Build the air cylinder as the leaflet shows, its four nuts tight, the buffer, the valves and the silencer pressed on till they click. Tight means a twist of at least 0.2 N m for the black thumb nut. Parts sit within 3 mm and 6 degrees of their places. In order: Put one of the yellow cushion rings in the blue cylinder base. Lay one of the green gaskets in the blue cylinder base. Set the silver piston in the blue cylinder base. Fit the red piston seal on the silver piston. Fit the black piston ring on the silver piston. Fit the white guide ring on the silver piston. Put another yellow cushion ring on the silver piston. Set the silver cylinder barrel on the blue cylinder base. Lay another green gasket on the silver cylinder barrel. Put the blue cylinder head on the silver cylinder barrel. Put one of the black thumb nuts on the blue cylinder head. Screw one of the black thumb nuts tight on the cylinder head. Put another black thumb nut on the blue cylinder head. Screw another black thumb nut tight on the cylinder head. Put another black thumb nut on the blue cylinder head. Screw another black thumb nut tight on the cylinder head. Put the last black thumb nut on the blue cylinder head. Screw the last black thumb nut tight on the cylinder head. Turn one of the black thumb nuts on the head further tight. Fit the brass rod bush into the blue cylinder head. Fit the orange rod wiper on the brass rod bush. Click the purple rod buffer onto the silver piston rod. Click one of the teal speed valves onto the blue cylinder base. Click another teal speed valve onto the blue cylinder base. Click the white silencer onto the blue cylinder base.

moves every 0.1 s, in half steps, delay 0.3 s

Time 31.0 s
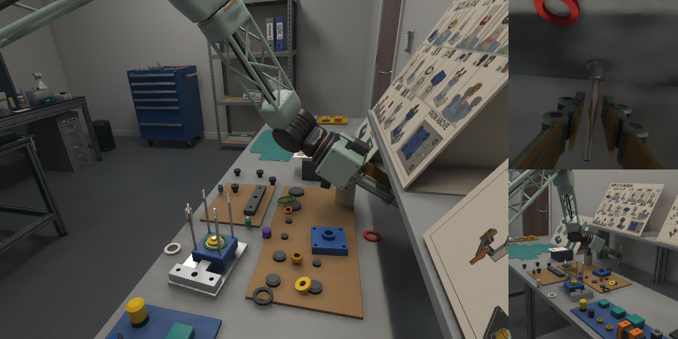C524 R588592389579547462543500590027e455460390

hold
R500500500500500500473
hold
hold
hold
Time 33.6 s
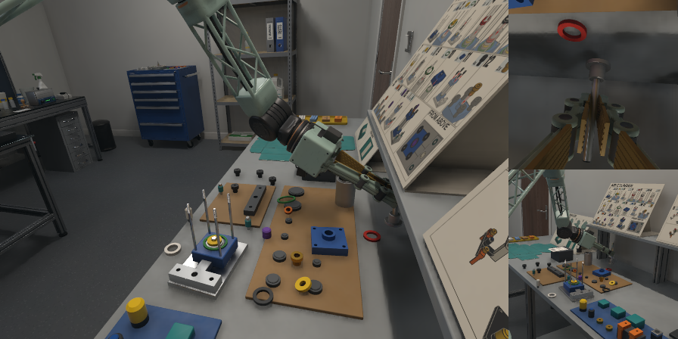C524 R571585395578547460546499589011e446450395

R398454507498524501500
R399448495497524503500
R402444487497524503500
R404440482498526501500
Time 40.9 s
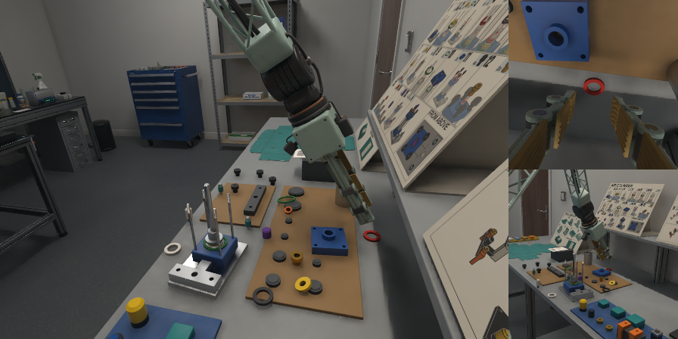C524 R556590391548586486527500596053e441429373

R515534495
R527554492
R533558492
R527550492
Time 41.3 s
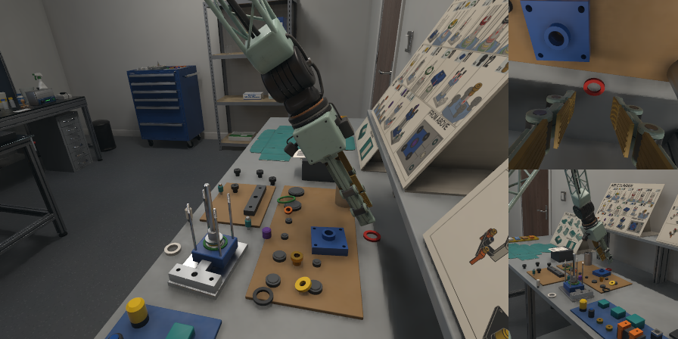C524 R556590390548587487526500597053e442429373

R517532494
R508510499
hold
hold
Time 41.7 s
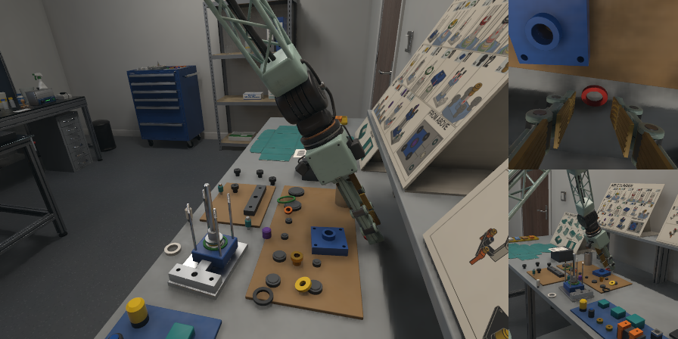C524 R561602389547587487526500596053e449439373

hold
hold
R500500500500500500490
R500500500500500500475
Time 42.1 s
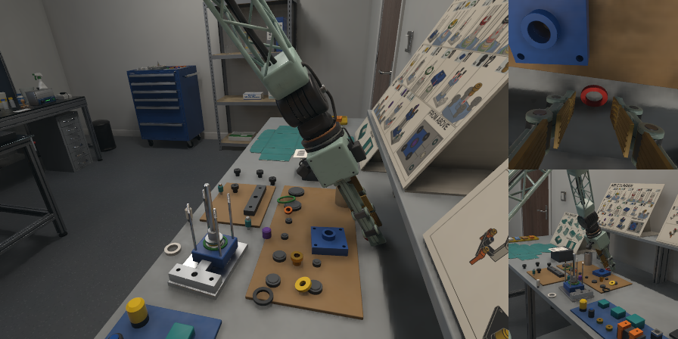C524 R563603389548587487526500597053e450440373

hold
hold
hold
hold
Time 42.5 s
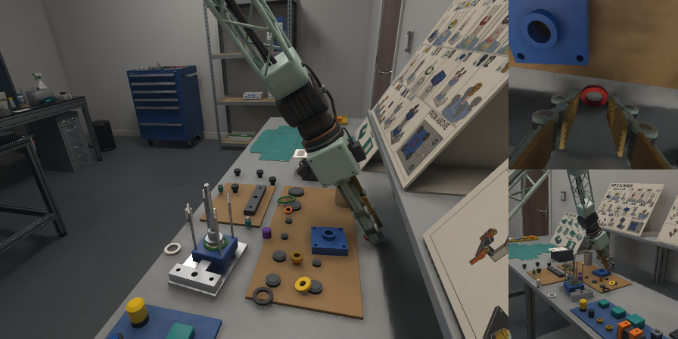C524 R563603389548587487526500597037e450440373

hold
R497490499
R494478501
R492474501
R495478502
R498488501
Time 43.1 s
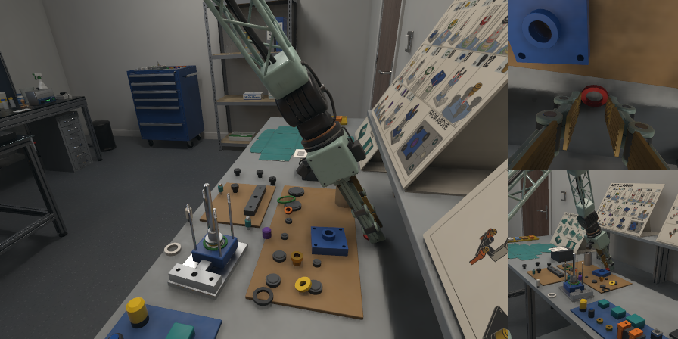C524 R562602388549586487526500597036e450440373

hold
hold
hold
R499484503
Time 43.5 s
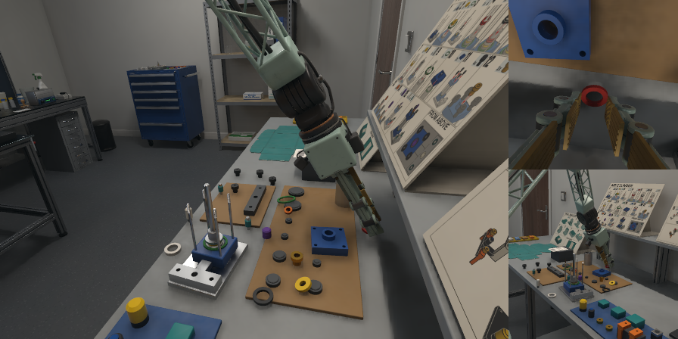C524 R561598389548587487526500597036e447436372

R494470505
R473464519
R455474531
R432486548
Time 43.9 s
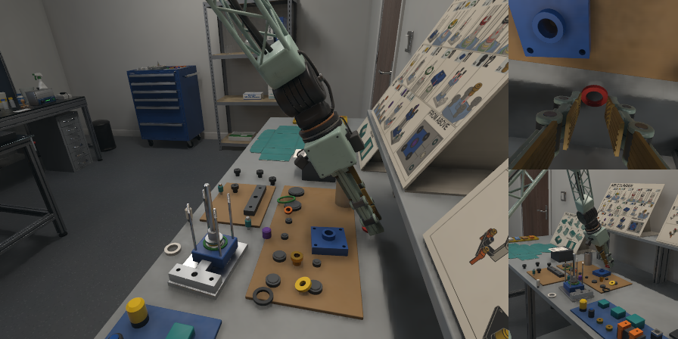C524 R561597389549586487526500597036e447436372

R418498557
R420516556
R431532546
R453538532
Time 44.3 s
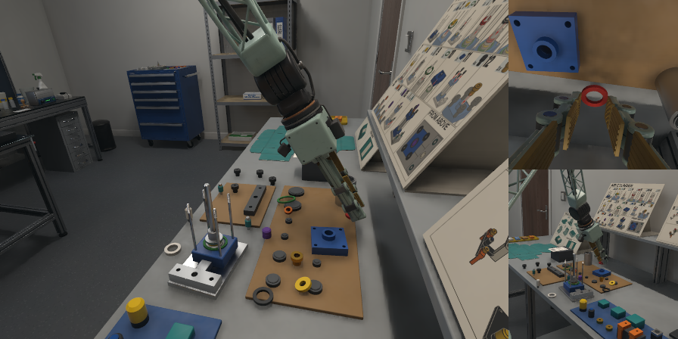C524 R550592396549586488526499597036e440429375

R471528518
R487516506
hold
R500500500
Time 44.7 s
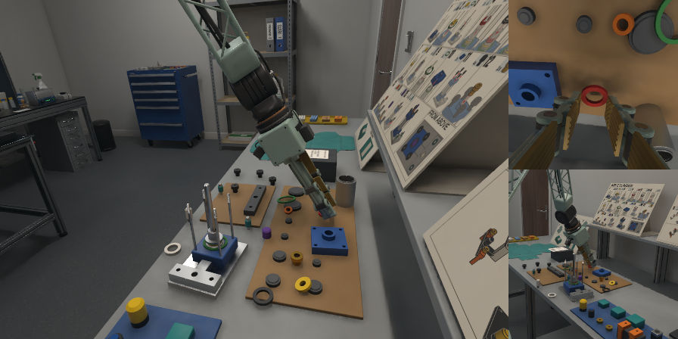C524 R538597405549586487526500597036e435428384

hold
hold
R502506499
R502514499
